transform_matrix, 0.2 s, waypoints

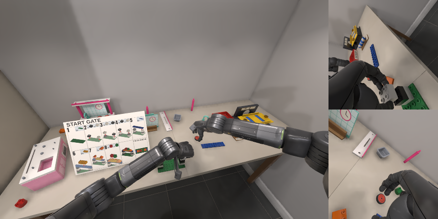R 559 -179 932, 0 0 -100, 98 21 0, 49, tips 15 15 124, 24 79 125, 7 78 125, -10 40 66, -22 39 59. L 453 -91 881, 36 10 -93, -26 97 0, 28, tips 15 -24 124, 23 -66 125, 7 -67 125, -10 -42 59, -22 -41 53. Base. Camera 80 1 1485, 80 3 -60, 3 -100 0
right matrix: -0.209 0.978 0.001 0.559 0.978 0.209 0.001 -0.179 0.001 0.001 -1.000 0.932; gripper: 0.049; thumb: 0.015 0.015 0.124; index: 0.024 0.079 0.125; middle: 0.007 0.078 0.125; ring: -0.010 0.040 0.066; little: -0.022 0.039 0.059
left matrix: -0.898 -0.256 0.358 0.453 -0.236 0.967 0.099 -0.091 -0.372 0.005 -0.928 0.881; gripper: 0.028; thumb: 0.015 -0.024 0.124; index: 0.023 -0.066 0.125; middle: 0.007 -0.067 0.125; ring: -0.010 -0.042 0.059; little: -0.022 -0.041 0.053
base: 0.000 0.000 0.000

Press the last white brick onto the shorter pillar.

right matrix: -0.209 0.978 0.001 0.559 0.978 0.209 0.000 -0.180 -0.001 0.001 -1.000 0.932; index: 0.023 0.078 0.125; little: -0.021 0.039 0.059
left matrix: -0.897 -0.257 0.358 0.453 -0.238 0.966 0.098 -0.090 -0.371 0.003 -0.928 0.881; gripper: 0.014; thumb: 0.015 -0.030 0.123; index: 0.023 -0.063 0.124; middle: 0.007 -0.065 0.124; ring: -0.010 -0.041 0.059
